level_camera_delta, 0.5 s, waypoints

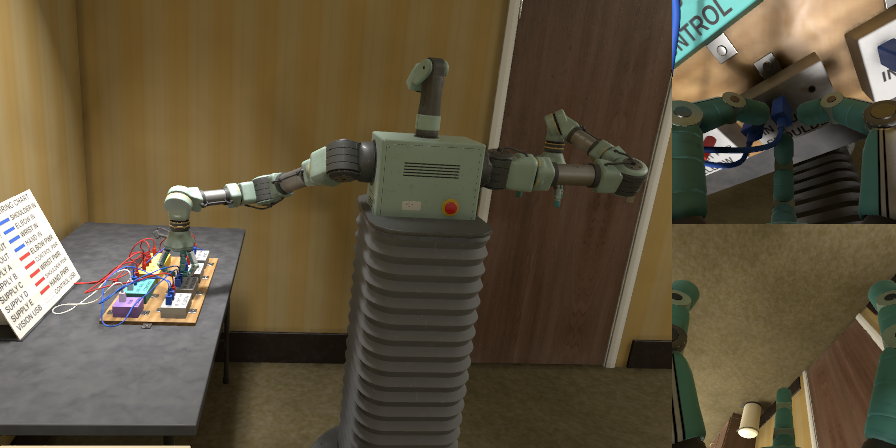R 710 353 1719, 0 100 0, -9 0 100, 142, tips 0 -82 147, 71 41 147, -71 41 147. L -442 647 1571, 0 100 0, -8 0 100, 26, tips 0 20 133, 18 -11 133, -18 -11 132. Base. Camera 719, 2 27 96, 100 -7 0

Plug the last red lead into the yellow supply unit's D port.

R500500500 L499453500500500500499t500500500i499501500m501501500 B500500500
